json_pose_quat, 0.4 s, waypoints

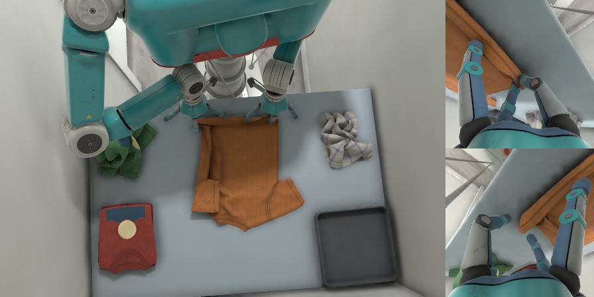R 204 -141 832, 28 -5 -96, 95 -14 28, 41, tips 0 -27 123, 92 0 112, 0 27 123, -92 0 113. L 253 90 828, 34 -4 -94, -93 15 -34, 0, tips 0 5 125, 76 0 122, 0 -6 128, -75 0 122. Base. Camera 456 -111 1932, -13 3 -99, 22 98 0
{"right": {"position": [0.204, -0.141, 0.832], "rotation": [0.109, 0.750, 0.646, 0.090], "gripper": 0.041, "thumb": [0.000, -0.027, 0.123], "index": [0.092, 0.000, 0.112], "middle": [0.000, 0.027, 0.123], "ring": [-0.092, 0.000, 0.113]}, "left": {"position": [0.253, 0.090, 0.828], "rotation": [0.116, -0.640, 0.749, -0.128], "gripper": 0.000, "thumb": [0.000, 0.005, 0.125], "index": [0.076, 0.000, 0.122], "middle": [0.000, -0.006, 0.128], "ring": [-0.075, 0.000, 0.122]}, "base": [0.000, 0.000, 0.000]}

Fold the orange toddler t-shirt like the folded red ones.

{"right": {"position": [0.228, -0.144, 0.872], "rotation": [0.156, 0.712, 0.676, 0.113], "gripper": 0.040, "index": [0.096, 0.000, 0.108], "ring": [-0.097, 0.000, 0.108]}, "left": {"position": [0.252, 0.090, 0.828], "gripper": 0.001, "thumb": [0.000, -0.032, 0.090], "middle": [0.000, 0.048, 0.067]}}
